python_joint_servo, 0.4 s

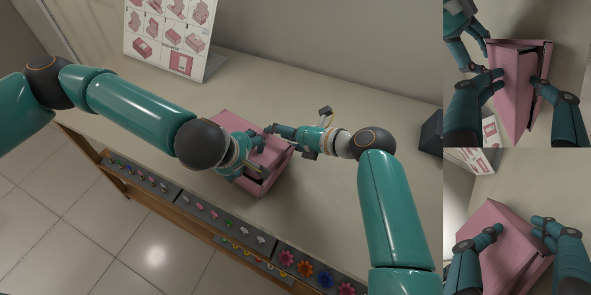R joints 85 44 -42 59 109 -62 84, 691 -72 835, 19 79 -58, 43 -60 -67, 46, tips 0 -32 145, 12 31 146, -12 32 147. L joints 112 34 -74 101 55 -86 85, 567 -53 869, 55 -7 -83, -82 11 -56, 42, tips 0 30 146, 12 -29 147, -12 -29 147. Torso joints 376. Base. Camera 300 -175 1320, 47 35 -81, 54 -84 -4
right.servo_j([1.485, 0.774, -0.727, 1.028, 1.909, -1.077, 1.469])
right.gripper.move(0.046)
right.move_thumb(0.000, -0.032, 0.145)
right.move_index(0.012, 0.031, 0.146)
right.move_middle(-0.012, 0.032, 0.147)
left.servo_j([1.951, 0.594, -1.299, 1.755, 0.953, -1.502, 1.479])
left.gripper.move(0.042)
left.move_thumb(0.000, 0.030, 0.146)
left.move_index(0.012, -0.029, 0.147)
left.move_middle(-0.012, -0.029, 0.147)
torso.move(0.376)
base.move(0.000, 0.000, 0.000)

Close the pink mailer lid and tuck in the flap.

right.servo_j([1.487, 0.776, -0.727, 1.031, 1.908, -1.078, 1.472])
left.servo_j([1.962, 0.584, -1.264, 1.683, 1.139, -1.527, 1.398])
left.gripper.move(0.027)
left.move_thumb(0.000, 0.028, 0.145)
left.move_index(0.012, -0.028, 0.147)
left.move_middle(-0.012, -0.027, 0.146)
torso.move(0.375)
